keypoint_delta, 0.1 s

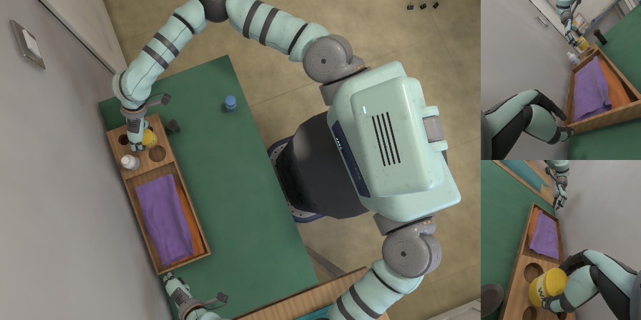R -276 1055 180, 0 100 0, -25 0 -97, 43, tips 13 9 105, 18 66 105, 3 65 105. L -186 1093 -216, -21 96 17, 74 27 -61, 7, tips 12 -26 105, 13 -53 105, 5 -37 63. Base. Camera 1165, 0 99 11, 100 0 0

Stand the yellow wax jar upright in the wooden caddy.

R518505471495500483504499512t501517498i499489498m500494499 L500500500503500497497498502t499501500i500500500m500500500 B500500500
